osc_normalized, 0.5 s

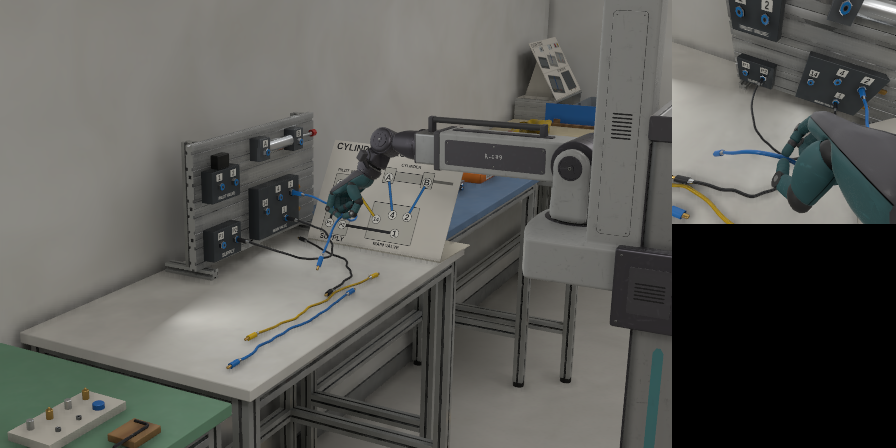R 648 21 134, -14 40 -91, 98 -10 -20, 0, tips 18 38 104, 20 55 103, 7 32 70, -8 29 64, -17 31 57. Base. Camera -457 2199 809, 44 -86 -27, -89 -46 0

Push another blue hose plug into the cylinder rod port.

[-0.008, 0.006, -0.449, -0.145, -0.088, -0.034, 1.00, 0.000, 0.000, 0.000, 0.000, 0.000, 0.000, 0.000, 0.000, 0.000, 0.000, 0.000, 0.000, 0.000, 0.000, 0.000, 0.000, 0.000, 0.000]
